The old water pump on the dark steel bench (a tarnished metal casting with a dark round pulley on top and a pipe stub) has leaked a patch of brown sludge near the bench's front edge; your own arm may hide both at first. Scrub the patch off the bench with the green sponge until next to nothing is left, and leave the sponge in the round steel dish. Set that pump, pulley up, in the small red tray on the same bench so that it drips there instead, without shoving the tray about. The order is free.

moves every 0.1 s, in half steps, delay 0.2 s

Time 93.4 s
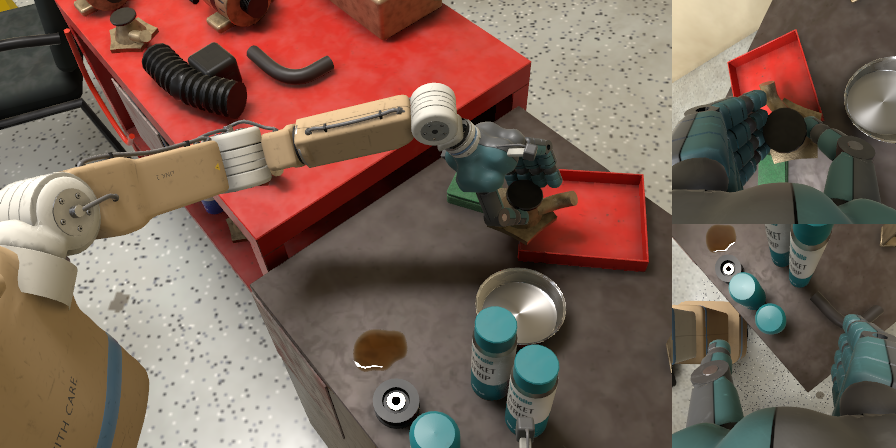C553 R526738310501592539600502491156t500404681i543593684m514593684r486593684l457593684e450711268 L550755449558582500460528413047t500538679i543466683m514466683r486466683l457466683e429713444

R496532498e510532503 L495490497e515524506
R496530498e510530503 Le516522504
R496528498e511530501 L496490498e517522502
R496526498e512528502 Le517520502
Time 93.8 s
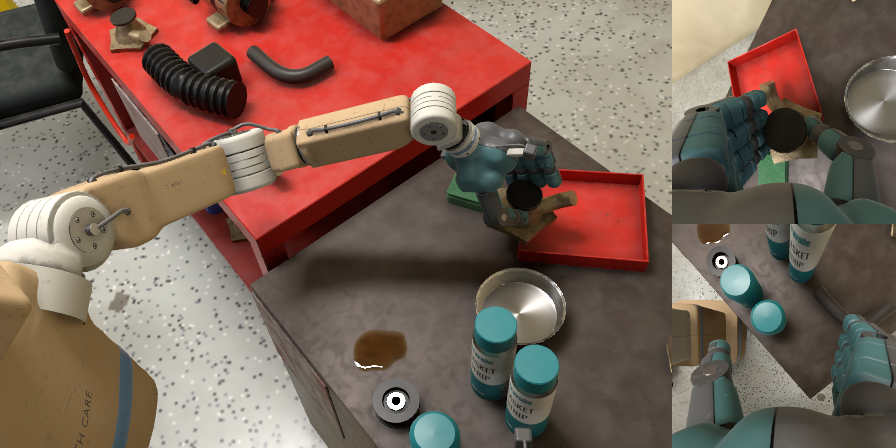C553 R526747310501592539600502491156t500404681i543593684m514593684r486593684l457593684e451723268 L550756449558582500460528413047t500538679i543466683m514466683r486466683l457466683e429719448

R496524498e510522503 Le516518499
R496522498e508518502 Le516514499
R496518498e508514502 Le515514497
R496516498e508512502 Le515514497
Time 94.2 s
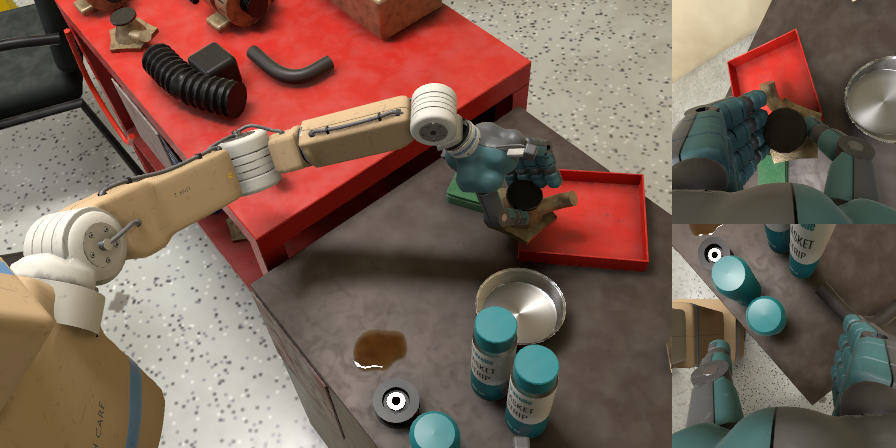C553 R526753310501592539600502491156t500404681i543593684m514593684r486593684l457593684e452730268 L550755449558582500460528413047t500538679i543466683m514466683r486466683l457466683e430722450

R496512498e507508504 Lr500513496
R496510498e505504503 L496492498
R496506498e505500503
R496504498e505498503
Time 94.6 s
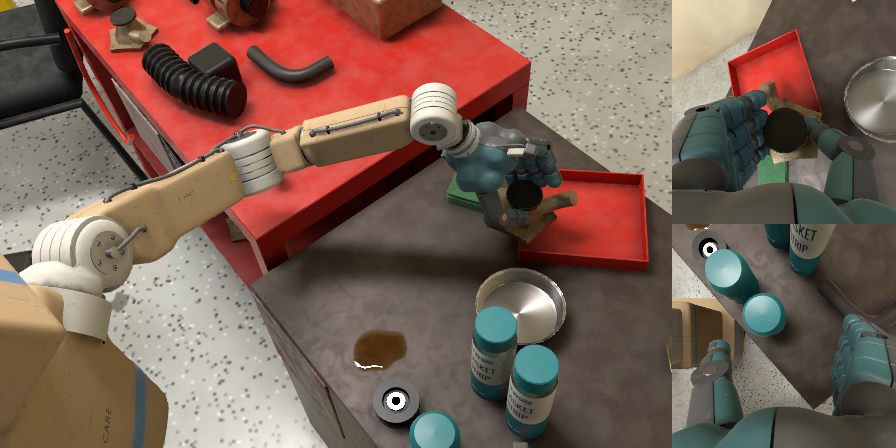C553 R526756310501592539600502491156t500404681i543593684m514593684r486593684l457593684e452734268 L550756449558582500460528413047t500538679i543466683m514466683r486466683l457466683e431724451

hold
hold
L509490500501496498500
L528490503501494498500
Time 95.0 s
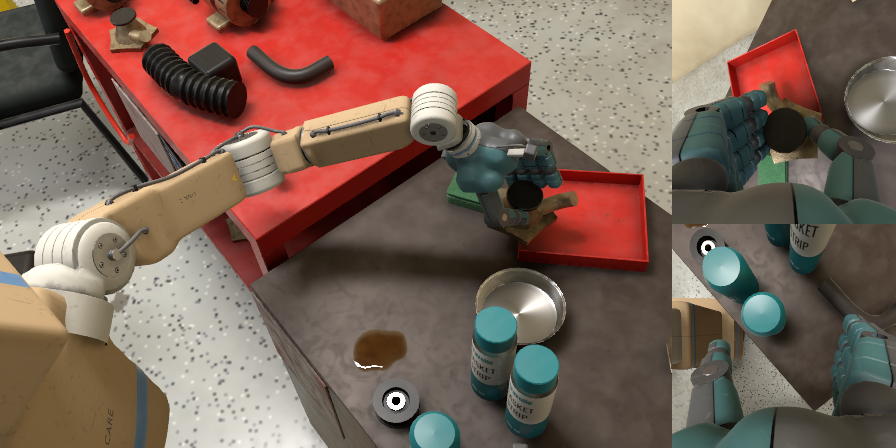C553 R526757310501592539600502491156t500404681i543593684m514593684r486593684l457593684e453735268 L550756449558582499460528413047t500538679i543466683m514466683r486466683l457466683e431724452

L551490506502490496500
L567490510502488496500
L573488511502486496500
L571488512502486496500
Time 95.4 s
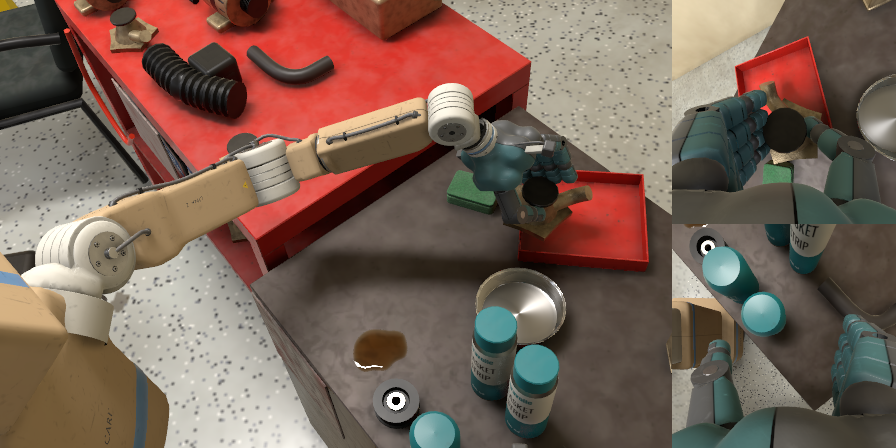C553 R526757310501592539600502491156t500404681i543593684m514593684r486593684l457593684e453735268 L561756451558581504466528410047t500538679i543466683m514466683r486466683l457466683e442725443

L554488508502490496500
L534486504502492496500
L512486502
hold
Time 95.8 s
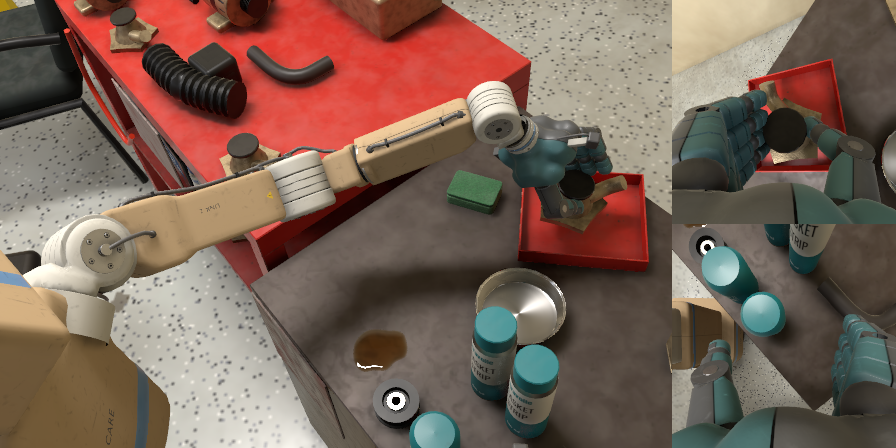C553 R526757310501592539600502491156t500404681i543593684m514593684r486593684l457593684e452735268 L575756453558581508474528408047t500538679i543466683m514466683r486466683l457466683e455720433

hold
hold
L497506496502500496500
L500526496
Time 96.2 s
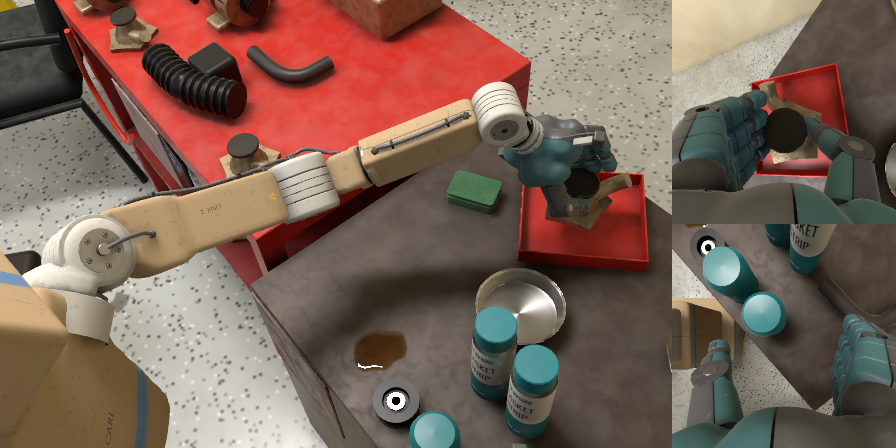C553 R526757310501592539600502491156t500404681i543593684m514593684r486593684l457593684e452735268 L575756454559580509474529408047t500538679i543466683m514466683r486466683l457466683e455720432

L497544496
L496544498
L492532498
L493518496
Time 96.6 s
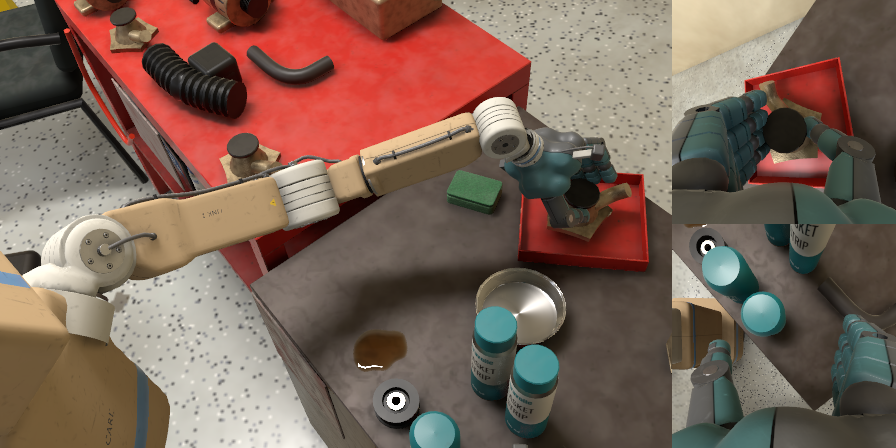C553 R526758310501592539600502491156t500404681i543593684m514593684r486593684l457593684e452735268 L576766453559580509475529408047t500538679i543466683m514466683r486466683l457466683e455724430

L492520498503500499500
L495524497
L495524497t500478494i500512497m500514496r500515495l500512497
hold
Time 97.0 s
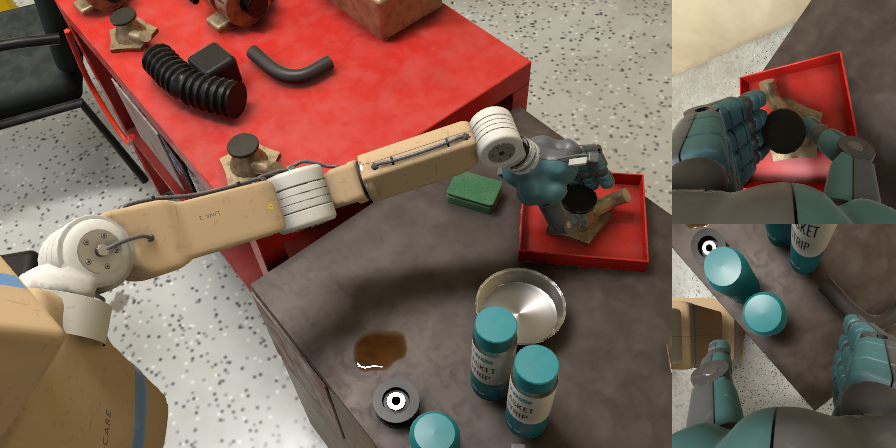C553 R525757310501592539600502491156t500404681i543593684m514593684r486593684l457593684e452735268 L576768454561579508475529408046t500537679i543465683m514465683r486465683l457465683e454725430

hold
hold
L493524496505500503500t500485497i500510498m500512497r500513496l500510498
L493522496t500495499i500503499m500504499r500504499l500503499
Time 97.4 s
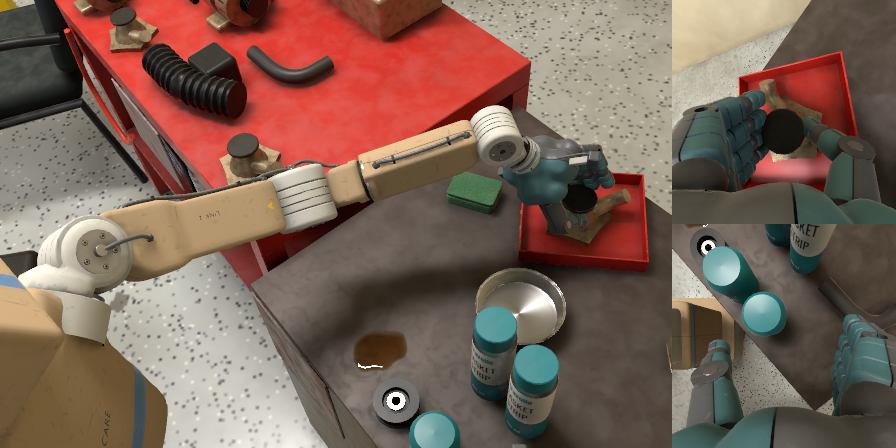C553 R526757310501592539600502491156t500404681i543593684m514593684r486593684l457593684e453735268 L576768454561579507475528407046t500536678i543464683m514464683r486464683l457464683e455724430

L494520495t500501500i500499500m500499500r500499500l500499500
L494518495508500502500t500502500
L491512495i500499500m500499500r500499500l500499500
L488506496t500502501m500499500
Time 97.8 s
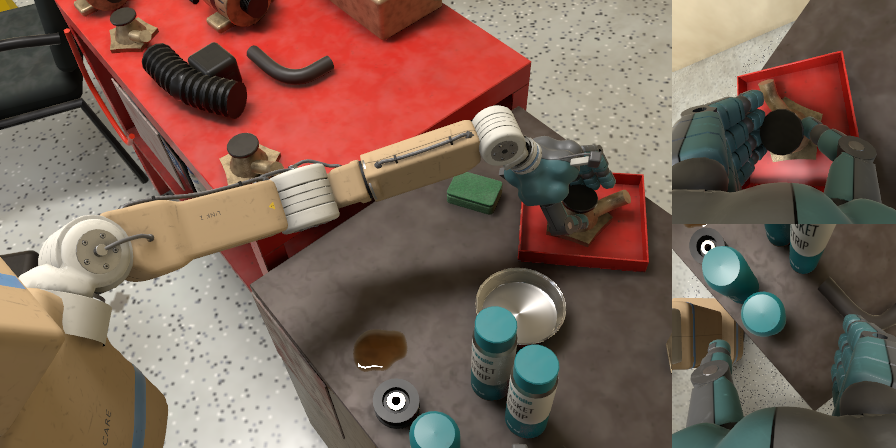C553 R526758310501592539600502491156t500404681i543593684m514593684r486593684l457593684e453735268 L577770454560580507475527407050t500537678i543461684m514461684r486461684l457461684e456723429

L488504496t500506501i500496500m500495500r500495500l500496500
L490498497t500514502i500491500m500489500r500489500l500491500
L492482498t500523501i500486499m500482499r500482499l500486499
L495458497t500525501i500483500m500478499r500481500l500483500
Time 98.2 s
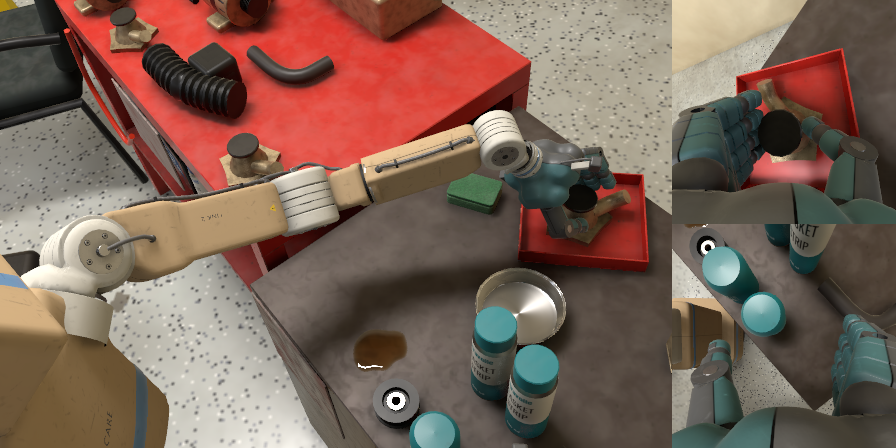C553 R526757310501592539600502491156t500404681i543593684m514593684r486593684l457593684e453735268 L576770453560580509474529408061t500543679i543456684m514456684r486456684l457456684e455725429

L493432496t500522501i500483500m500481500r500482500l500483500
L486420502501502503500t500519500i500483500m500483500r500483500l500483500
L461432514501506507500t500515500i500486500m500486500r500486500l500486500
L434456527498510512500
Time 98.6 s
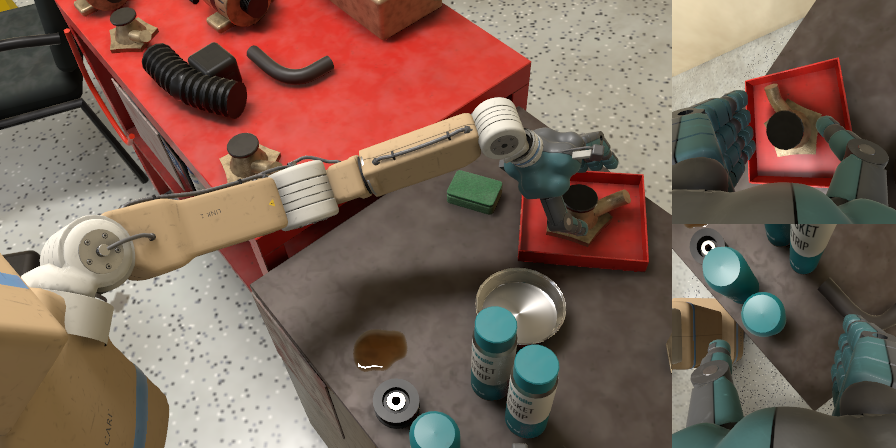C553 R526757310501592539600502491156t500404681i543593684m514593684r486593684l457593684e453735268 L575758453559580509474530408106t500567681i543435684m514435684r486435684l457435684e455721432

L415484537496512516500
L407504540496512516500
L402516542497512514500
L402516542499510511500
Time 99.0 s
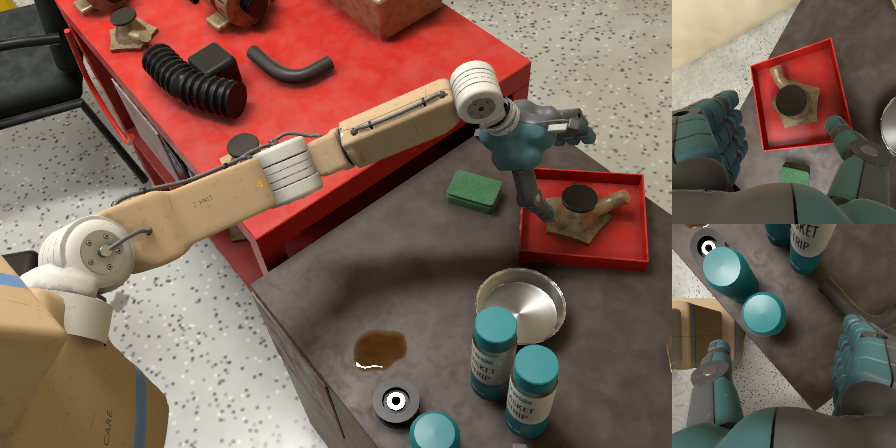C553 R526757310501592539600502491156t500404681i543593684m514593684r486593684l457593684e453735268 L559754461551586504464526411124t500576680i543426684m514426684r486426684l457426684e445719444

L405514541498506508500
L408512538498504508500
L428510530
L451506520
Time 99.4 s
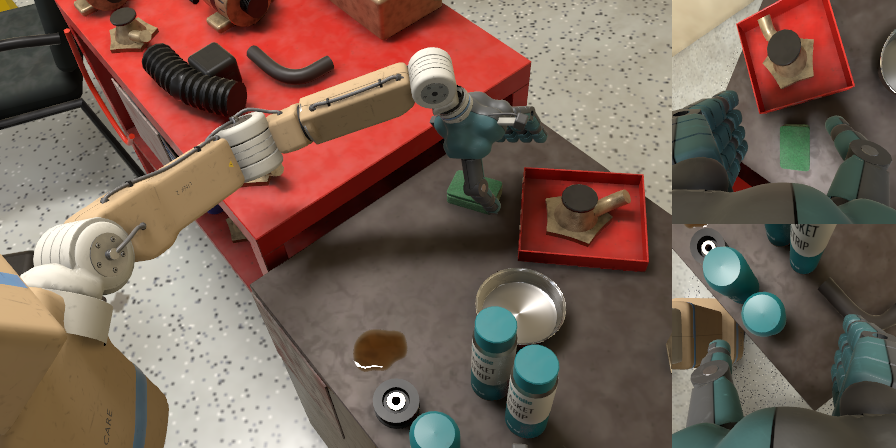C553 R526757310501592539600502491156t500404681i543593684m514593684r486593684l457593684e453735268 L539757469546589501457524413125t500577680i543426684m514426684r486426684l457426684e427716457

L473502509
L489498503499500502500
L496496500
hold
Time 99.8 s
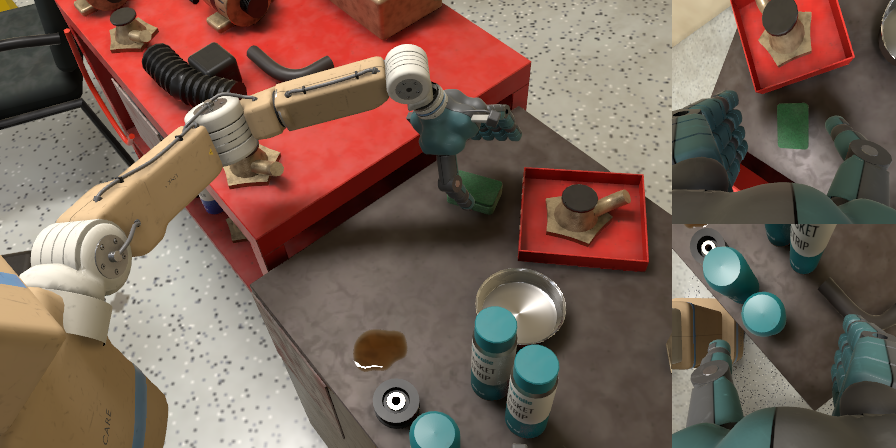C553 R526757310501592539600502491156t500404681i543593684m514593684r486593684l457593684e453735268 L533759472545589501457523413125t500577680i543426684m514426684r486426684l457426684e421713461

R496496498
hold
L496494500
hold
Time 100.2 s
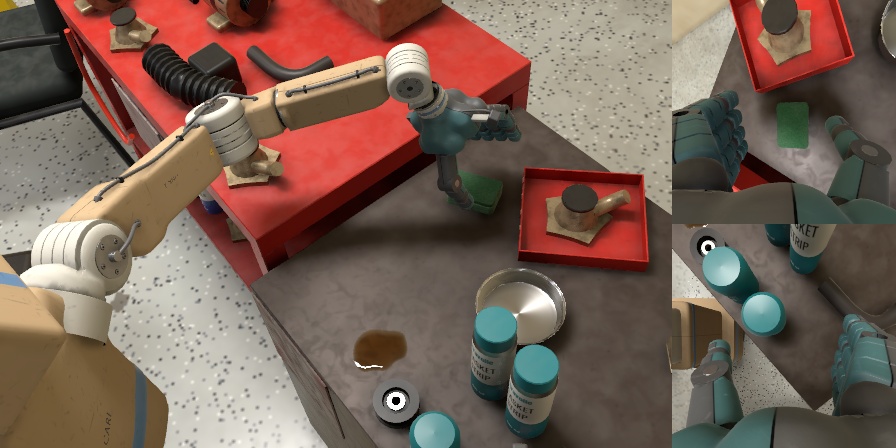C553 R526757310501592539600502491156t500404681i543593684m514593684r486593684l457593684e453735268 L533759472545589501456522413125t500577680i543426684m514426684r486426684l457426684e421713461

hold
L496494498
hold
hold
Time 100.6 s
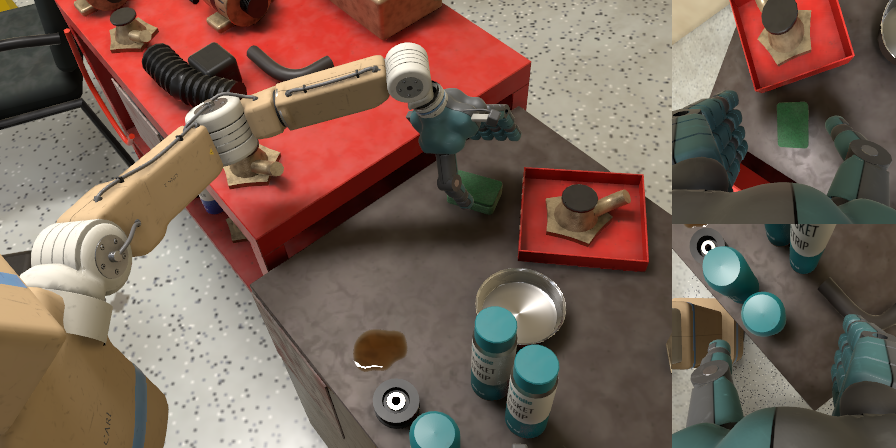C553 R526757310501592539600502491156t500404681i543593684m514593684r486593684l457593684e453735268 L533759472545589500456522413125t500577680i543426684m514426684r486426684l457426684e421713461

L496512500498498499500t500495500i500505500m500505500r500505500l500505500
L494530499497498496500t500489500i500511500m500511500r500511500l500511500
L493546501497498496500t500488500i500511500m500511500r500511500l500511500
L496552500496498498500t500488500i500511500m500511500r500511500l500511500
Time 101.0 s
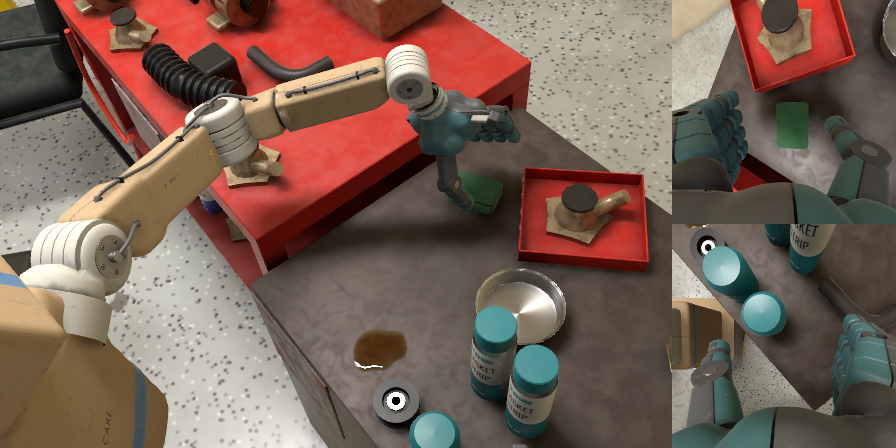C553 R526757310501592539600502491156t500404681i543593684m514593684r486593684l457593684e453735268 L532762473546589500457522412117t500574680i543430684m514430684r486430684l457430684e420715461

L496548498t500488500i500511500m500511500r500511500l500511500
L496536498t500488500i500512500m500512500r500512500l500512500
L496516500t500488500i500512500m500512500r500512500l500512500
Lt500488500i500512500m500512500r500512500l500512500
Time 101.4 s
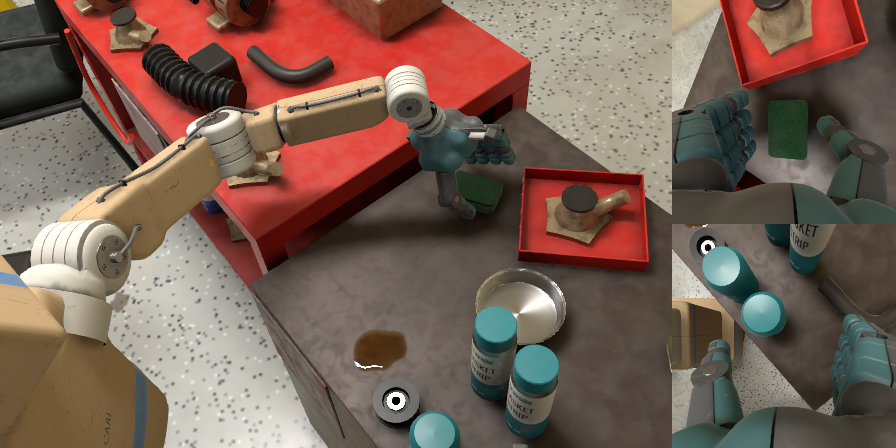C553 R526757310501592539600502491156t500404681i543593684m514593684r486593684l457593684e453735268 L532773473546589498458520411094t500562680i543442684m514442684r486442684l457442684e419719460

Lt500488500i500512500m500512500r500512500l500512500
Lt500488500i500512500m500512500r500512500l500512500
Lt500488500i500512500m500512500r500512500l500512500
Lt500488500i500511500m500511500r500511500l500511500
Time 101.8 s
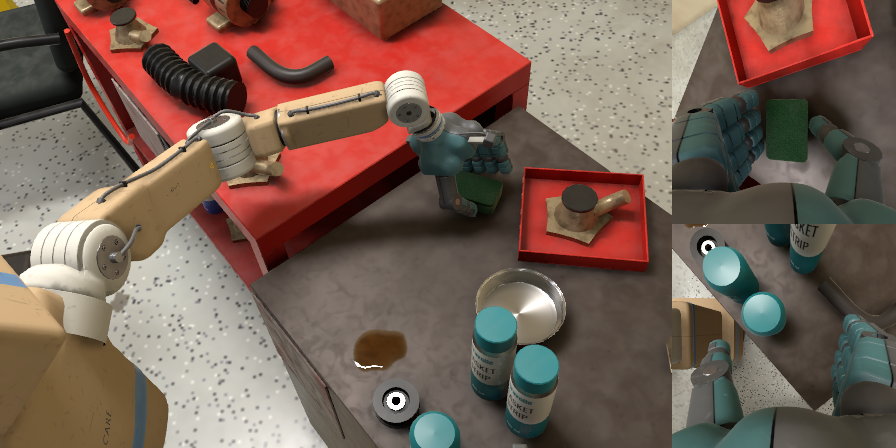C553 R526757310501592539600502491156t500404681i543593684m514593684r486593684l457593684e453735268 L532774473546589499458521412068t500550681i543457684m514457684r486457684l457457684e419721459

Lt500488500i500506500m500506500r500506500l500506500
Lt500495499i500503499m500503499r500503499l500503499
Lt500484496i500508498m500508498r500508498l500508498
Lt500475492i500513497m500513497r500513497l500513497
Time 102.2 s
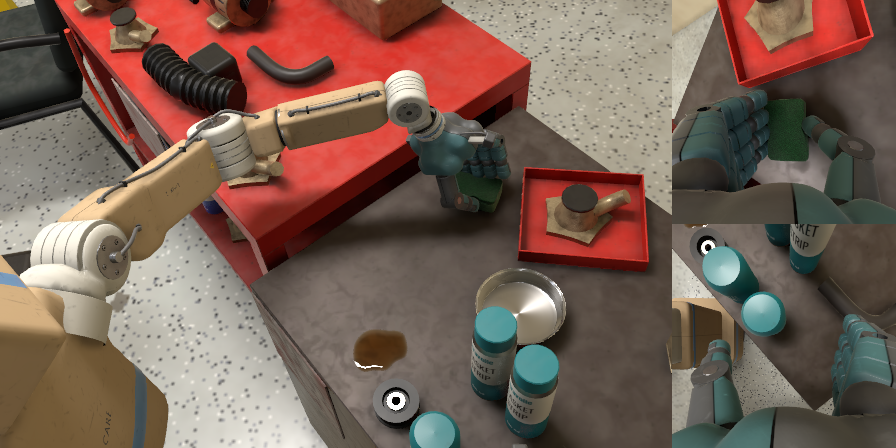C553 R526757310501592539600502491156t500404681i543593684m514593684r486593684l457593684e453735268 L532774473546589499458521412048t500540681i543467684m514467684r486467684l457467684e419721459

Lt500472491i500513497m500513497r500513497l500513497
Li500511498m500511498r500511498l500511498
Lt500487497
Lt500495500i500505500m500505500r500505500l500505500
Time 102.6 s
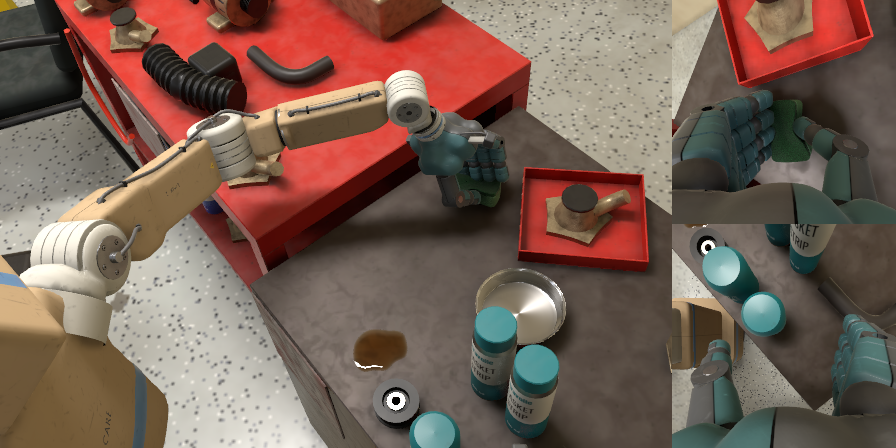C553 R526757310501592539600502491156t500404681i543593684m514593684r486593684l457593684e453735268 L532774473546589499458521412024t500525677i543475682m514475682r486475682l457475682e419721459

Lt500501502i500503500m500503500r500503500l500503500
Lt500502502i500502500m500502500r500502500l500502500
Lt500502501i500502500m500502500r500502500l500502500
Lt500501501
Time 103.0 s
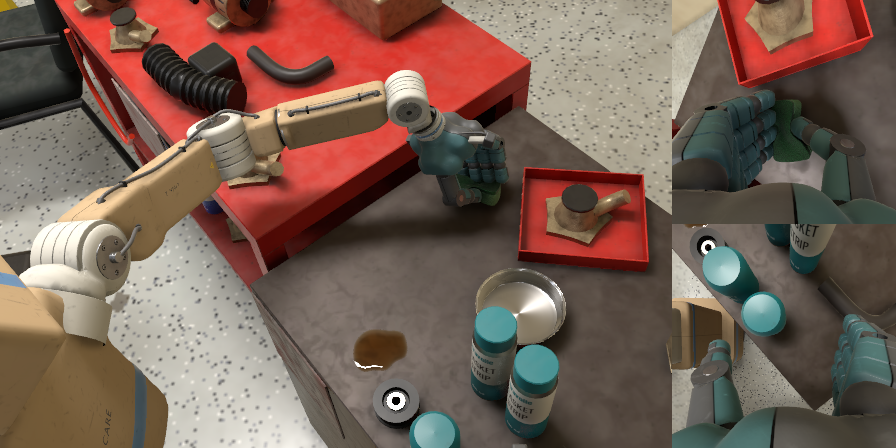C553 R526757310501592539600502491156t500404681i543593684m514593684r486593684l457593684e453735268 L532774473546589499458521412023t500526678i543477683m514477683r486477683l457477683e419721459

Lt500501500i500501500m500501500r500501500l500501500
hold
Lt500499500i500501500m500501500r500501500l500501500
Lt500499500
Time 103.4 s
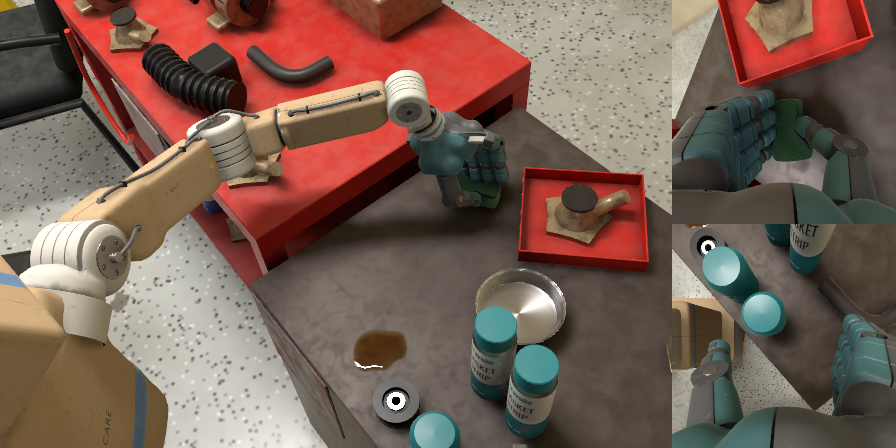C553 R526757310501592539600502491156t500404681i543593684m514593684r486593684l457593684e453735268 L532774473546589499458521412029t500531680i543476683m514476683r486476683l457476683e419721459

L496494498
L497480496
L496462495
L491442482501504498500
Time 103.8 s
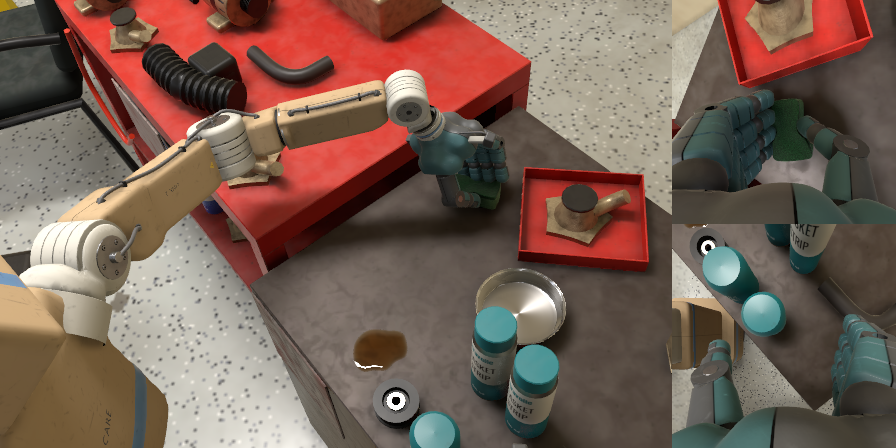C553 R526757310501592539600502491156t500404681i543593684m514593684r486593684l457593684e453735268 L532773473546589499458520411032t500534681i543476684m514476684r486476684l457476684e419720459

L484432465501510498500t500497500
L475448440500516500500m500501500
L469474421500520500500i500501500l500501500
L468490409500522500500
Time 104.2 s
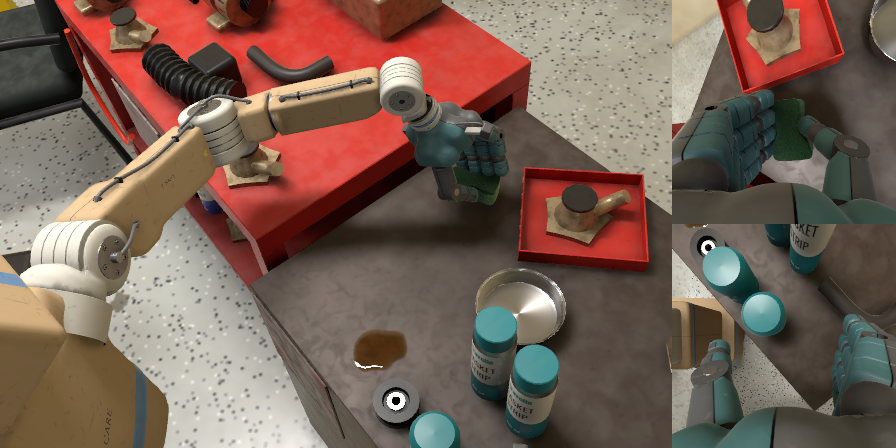C553 R526757310501592539600502491156t500404681i543593684m514593684r486593684l457593684e453735268 L529761465546589496452521415033t500535681i543476684m514476684r486476684l457476684e415713463

L466494408499524502500
L463496407497526501500t500496499
L460496407498526499500
L455496409498526499500
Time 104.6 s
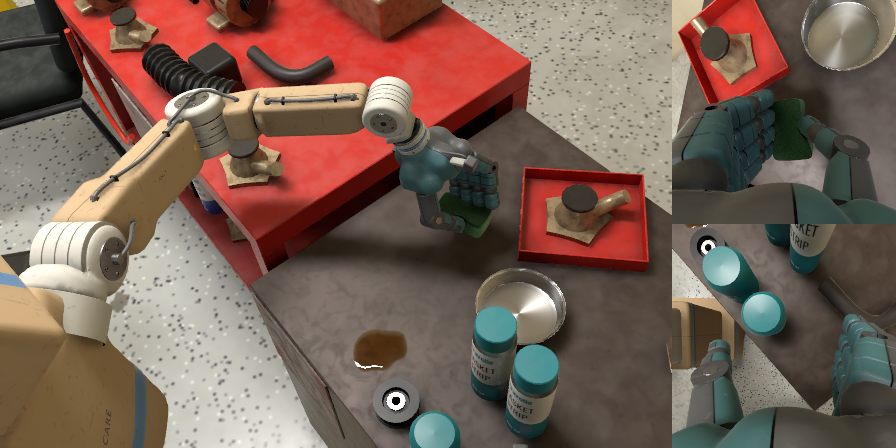C553 R526757310501592539600502491156t500404681i543593684m514593684r486593684l457593684e453735268 L522761444545589488438521425034t500535681i543475684m514475684r486475684l457475684e410711465

L450496414497526501500
L446496418499526502500
L440496420500526500500
L434496423498524499500
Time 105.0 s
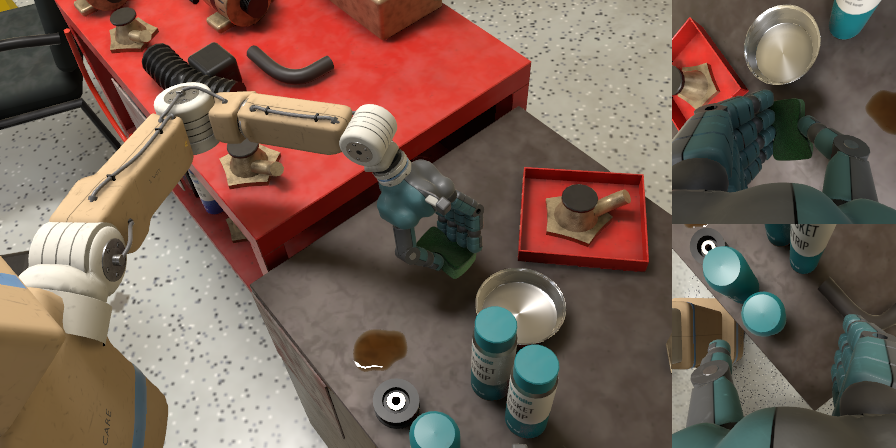C553 R526757310501592539600502491156t500404681i543593684m514593684r486593684l457593684e453735268 L513761427542589481426521436034t500535681i543475684m514475684r486475684l457475684e407709467

L430496430497524501500
L427496433499526502500
L422496437499526502500
L418496440499524502500
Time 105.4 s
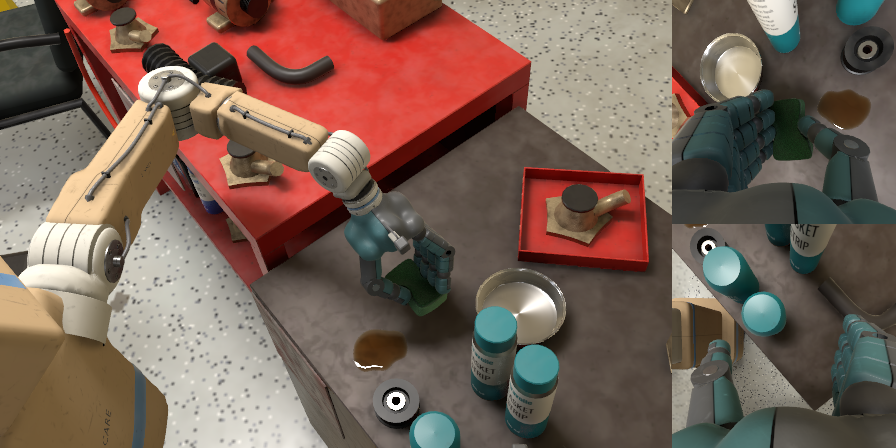C553 R526757310501592539600502491156t500404681i543593684m514593684r486593684l457593684e453735268 L499761411538589474416521451034t500535681i543475684m514475684r486475684l457475684e402702469

L419496443500524500500
L425504445498522499500
L435516451497520501500
L454532467497514501500
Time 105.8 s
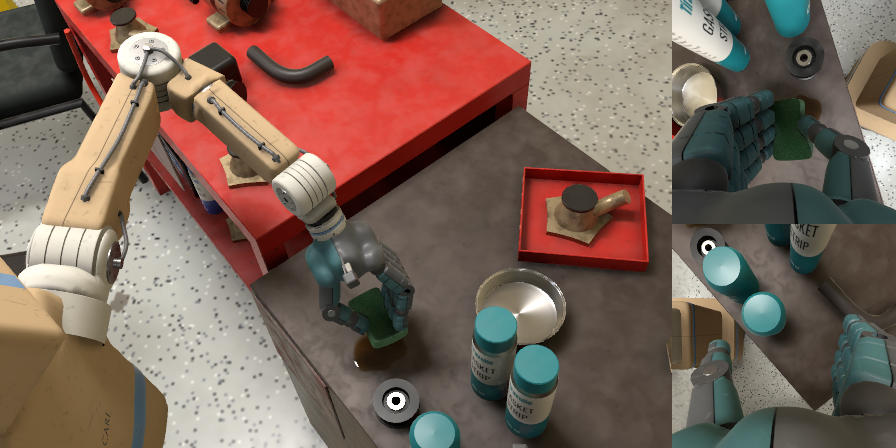C553 R526757310501592539600502491156t500404681i543593684m514593684r486593684l457593684e453735268 L482762397532589468408522468034t500535681i543475684m514475684r486475684l457475684e399686470

L473542482500508500500
L486540493
L495530497
L498514499
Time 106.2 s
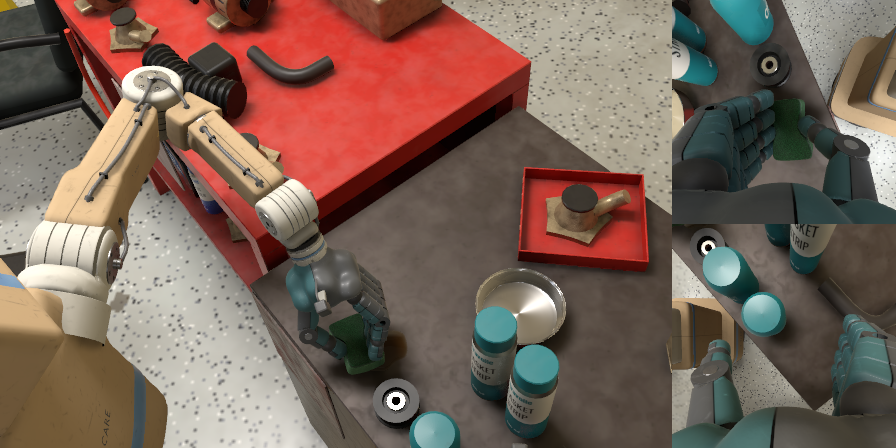C553 R526757310501592539600502491156t500404681i543593684m514593684r486593684l457593684e453735268 L474772390529589464405521476034t500535681i543475684m514475684r486475684l457475684e392709469

L498502499500500500500
hold
hold
L500496500
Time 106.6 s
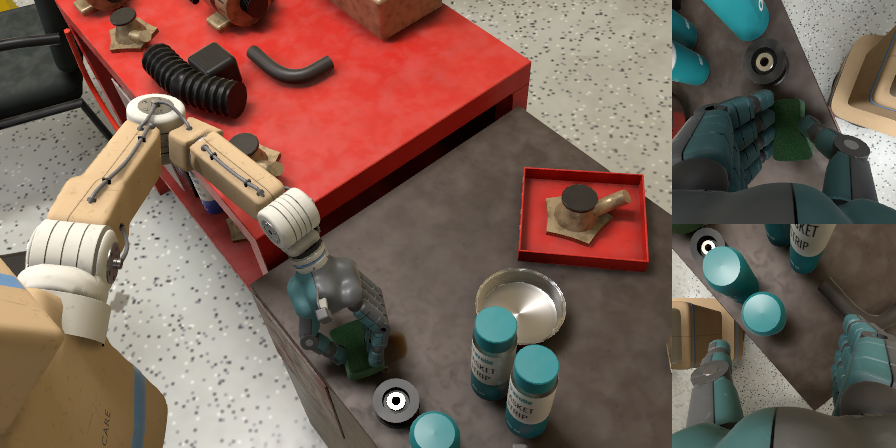C553 R526757310501592539600502491156t500404681i543593684m514593684r486593684l457593684e453735268 L474774390529589464405521476034t500535681i543475684m514475684r486475684l457475684e391715468

L514498491
L529498483
L548498489
L559498503
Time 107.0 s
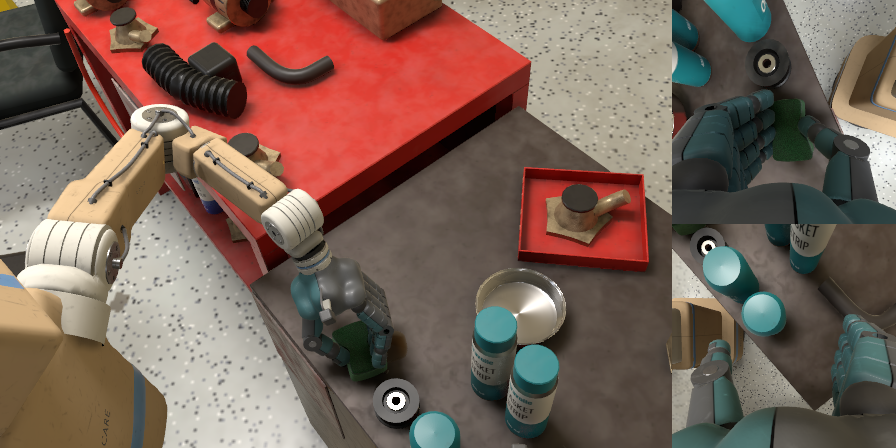C553 R526757310501592539600502491156t500404681i543593684m514593684r486593684l457593684e453735268 L477774388529589464405521476034t500535681i543475684m514475684r486475684l457475684e393725464

L555498519
L543498529
L518498534
L496498534
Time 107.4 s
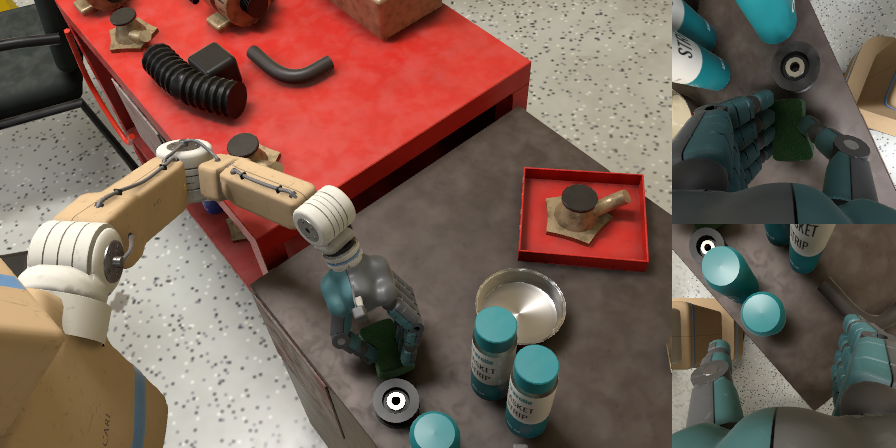C553 R526757310501592539600502491156t500404681i543593684m514593684r486593684l457593684e453735268 L488774391528589463405520476034t500535681i543475684m514475684r486475684l457475684e400733459

L468498524
L447500511
L436498494
L434498480
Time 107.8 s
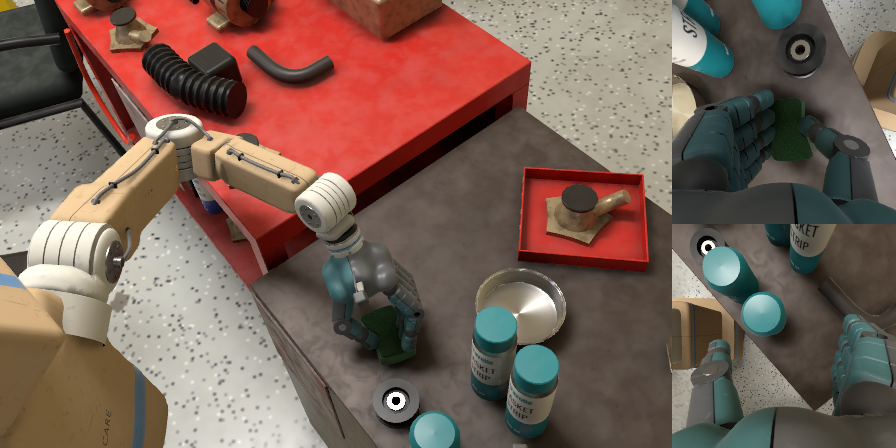C553 R526757310501592539600502491156t500404681i543593684m514593684r486593684l457593684e453735268 L486775397529589464405521476034t500535681i543475684m514475684r486475684l457475684e398723464

L447498468
L469498464
L498498465
L525498473
